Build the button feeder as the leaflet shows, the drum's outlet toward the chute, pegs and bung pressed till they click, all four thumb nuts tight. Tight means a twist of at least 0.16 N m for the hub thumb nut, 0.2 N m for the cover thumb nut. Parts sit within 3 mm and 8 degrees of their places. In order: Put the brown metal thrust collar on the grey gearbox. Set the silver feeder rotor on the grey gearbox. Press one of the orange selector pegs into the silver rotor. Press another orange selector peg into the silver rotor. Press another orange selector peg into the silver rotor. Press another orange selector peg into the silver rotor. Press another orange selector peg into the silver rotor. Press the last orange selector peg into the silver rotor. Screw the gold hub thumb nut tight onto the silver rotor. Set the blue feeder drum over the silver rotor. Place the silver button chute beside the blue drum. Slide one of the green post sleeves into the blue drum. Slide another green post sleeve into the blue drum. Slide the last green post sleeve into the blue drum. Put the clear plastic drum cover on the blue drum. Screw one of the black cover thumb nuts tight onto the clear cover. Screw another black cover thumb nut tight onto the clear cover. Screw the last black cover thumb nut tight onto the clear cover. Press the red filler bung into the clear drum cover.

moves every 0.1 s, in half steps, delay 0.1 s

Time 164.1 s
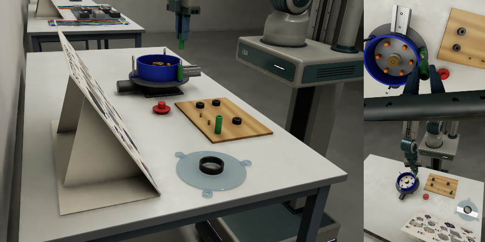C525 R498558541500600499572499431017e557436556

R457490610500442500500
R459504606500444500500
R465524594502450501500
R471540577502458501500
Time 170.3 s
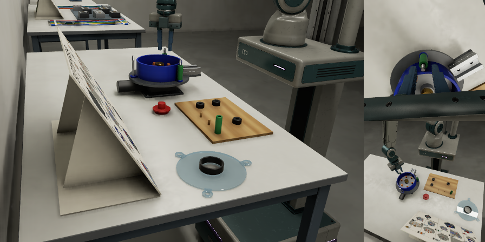C525 R486575570500600500598500482027e539446567

R527452423500520500500
R532466407501524498500
R535478400501528498500
R537488399500528500500
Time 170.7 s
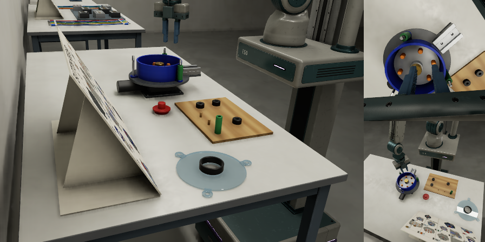C525 R493567551500600500594500465027e548440557

R537492399500528500500
R539496399498528499500
R537500399498528499500
R537504399500526500500
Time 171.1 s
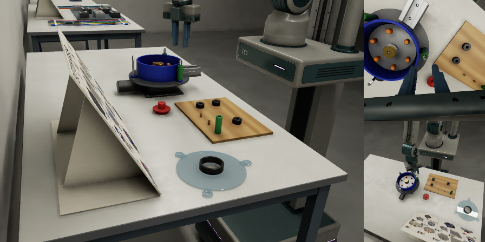C525 R502566529500600500584500446027e554439548

R540508397500526500500
R540512397500528500500
R539514399498528499500
R539516401498528499500
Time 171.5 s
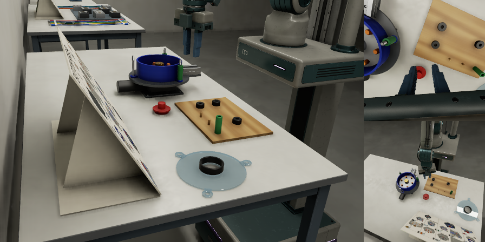C525 R511568507500600500571500430027e556441536

R539520401500528500500
R539524401500528500500
R539528401500528500500
R537532405498526499500
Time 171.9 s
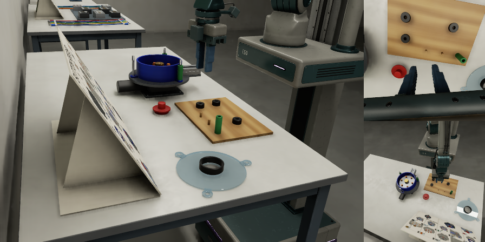C525 R520573485500600501554500416027e558446522

R537538407497526501500
R532550416499524502500
R528558427500520500500
R518556453498512499500
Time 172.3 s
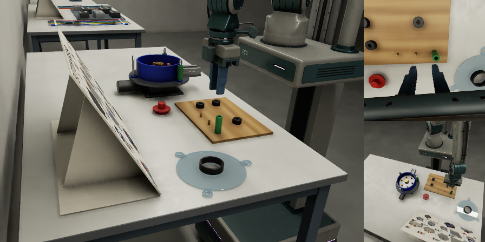C525 R527584467500600501539501408027e560455507

R510544478498506499500
R502524494
R501508498
hold
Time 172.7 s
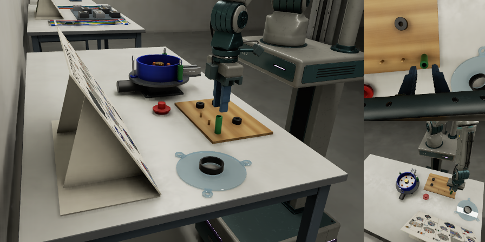C525 R528590464501600500536500407027e559459502

hold
hold
hold
R499514502499500502500
R499526502
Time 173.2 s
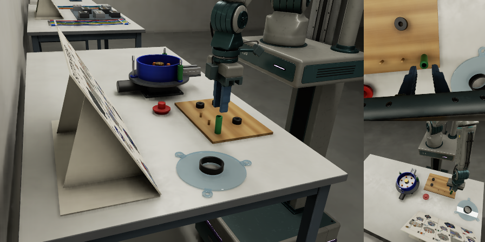C525 R528591464500600500536500407027e559460502

R499532502
R500532500
R500532500
R500528500
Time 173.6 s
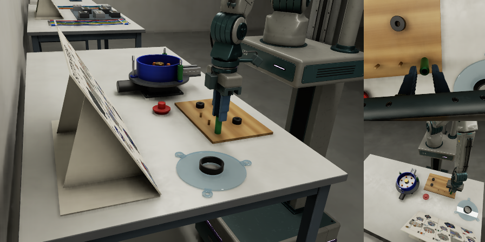C525 R528598464500600500536500407027e556464499

R499516502
hold
hold
R500500500500500500473
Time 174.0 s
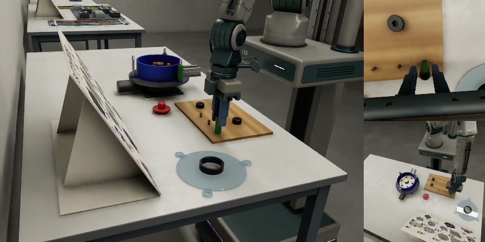C525 R528600464500600500536500407027e556466498

hold
hold
hold
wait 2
R500478500
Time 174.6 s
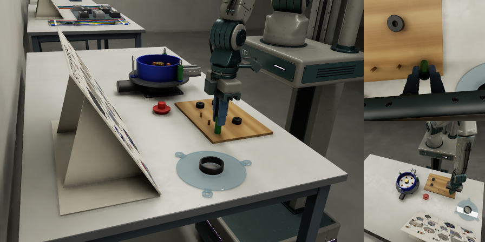C525 R528600464500600500536500407017e556466498

R497454501
R489434513
R478426526
R461426544
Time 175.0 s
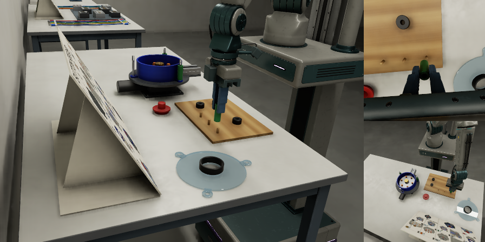C525 R526588467500600500536500407017e558457505

R448432558e500458555
R440442568
R439448572
R436452575
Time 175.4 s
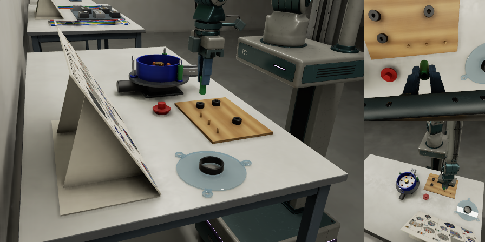C525 R513574480500600499536500407017e557449518

R434456574
R434460574
R435462577
R432464578
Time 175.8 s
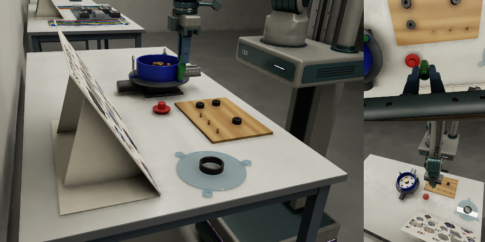C525 R499565497500600499536500407017e553445529

R431466577
R432470578
R432472578
R430476579
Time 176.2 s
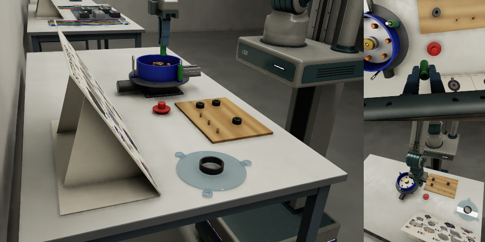C525 R484558514500600499536500407017e548444537

R429482581503500499500
R429492581
R432506578
R436524573
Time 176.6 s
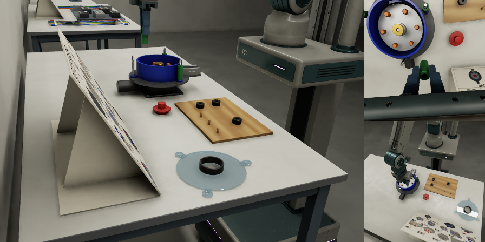C525 R468556531500600500536500407017e539448543

R446540564
R465546541
R483542519
R495526507
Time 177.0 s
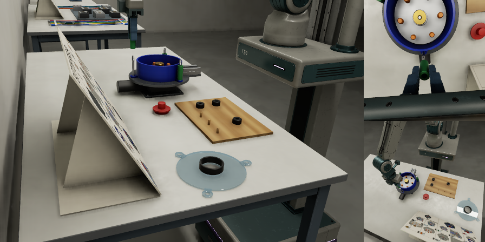C525 R460565541500600500536500407017e530454545

hold
hold
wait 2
R501504498
R503510499
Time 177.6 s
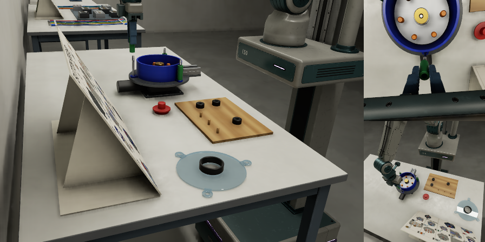C525 R460567541500600501536500407017e529455545

R503512497498500499500
R503510499
R502506501
R500506500
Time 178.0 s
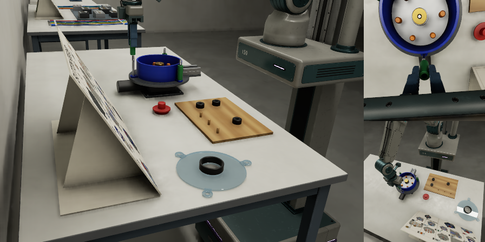C525 R460569541500600500536500407017e529456545

R500506500
R500506500
R500510500
R498512499
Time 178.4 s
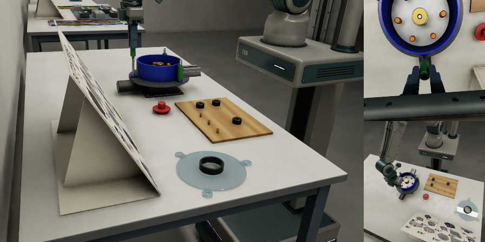C525 R460570541500600500536500407017e528456545

R500512500
R500512500
R500512500
R500510500
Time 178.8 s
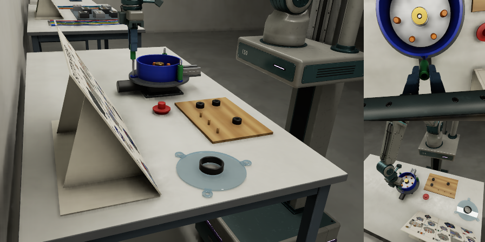C525 R460573541500600500536500407017e527458545

R500510500
R500510500
R500512500
R501512498
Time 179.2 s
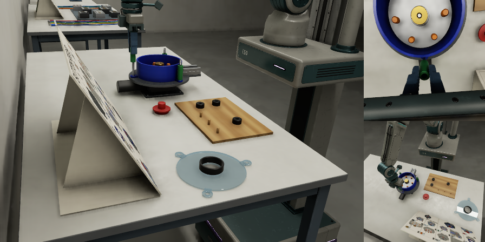C525 R460575541500600500536500407017e525459545

R501512498
R501512498
R501512498
R501512498
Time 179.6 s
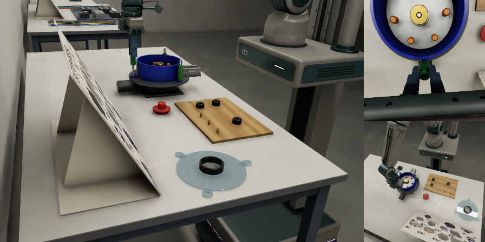C525 R460578541500600500536500407017e524460544

R501510498
R501510498
R500512500
R500514500
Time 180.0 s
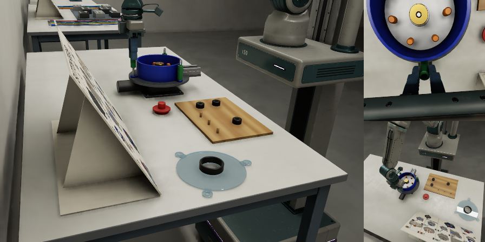C525 R460580541500600500536500407017e523461545

R501512498
R501510498
R501510498
R499512497
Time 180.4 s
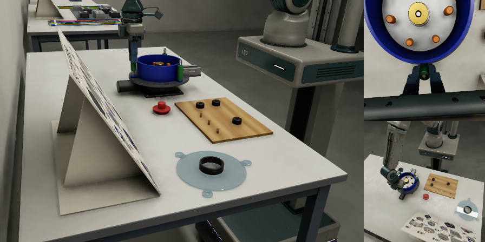C525 R460583541500600500536500407017e522462544

R499512497
R501512498
R501512498
R501512498
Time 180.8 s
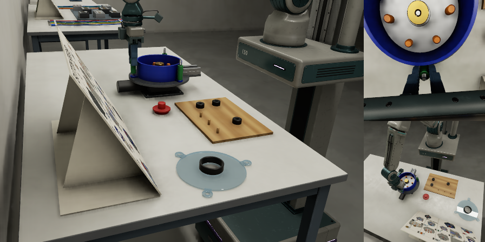C525 R460585541500600500536500407017e521464544

R499510497
R499506497
hold
R501502498
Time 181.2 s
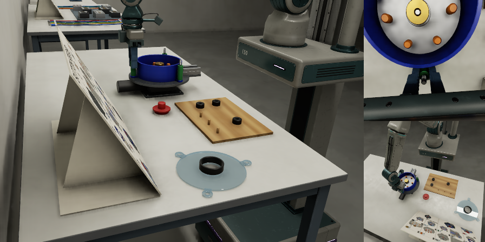C525 R460587541500600500536500407017e520465544

hold
hold
R500500500
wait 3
R500500500500500500510
R501500498
hold
R500500500
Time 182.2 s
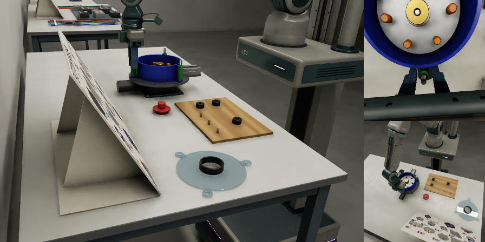C525 R460587541500600500536500407027e520464544

hold
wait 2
R500478500
R501454498
R506436489500502500500
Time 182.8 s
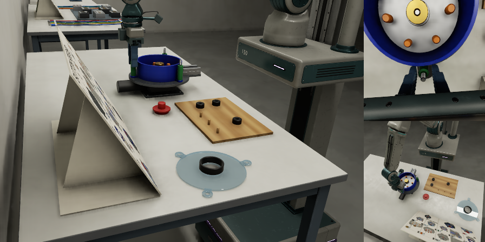C525 R460582541500600500536500407027e523462544

R512432477500506500500
R524440449500514500500
R540452423500520500500
R549468403500524500500
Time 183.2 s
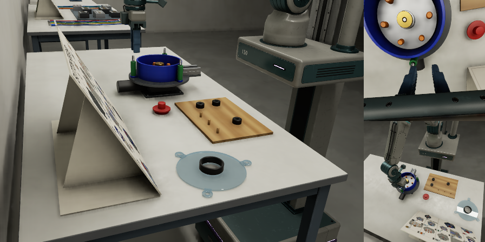C525 R466569530500600499527500404027e532454540

R555482392500528500540
R557494386500528500540
R557500384500528500533
R557504384500528500500
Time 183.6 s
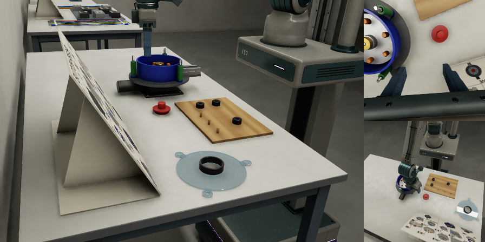C525 R478567506500600500506500400068e542452528

R557508386500528500500
R557514386500528500500
R557518386500528500500
R554520388500528500500
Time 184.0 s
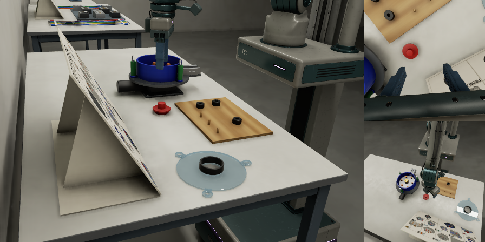C525 R491570481500600500485500401068e550455514

R554522388498528499500
R556524388497528501500
R556528388499528502500
R556530388500526500500
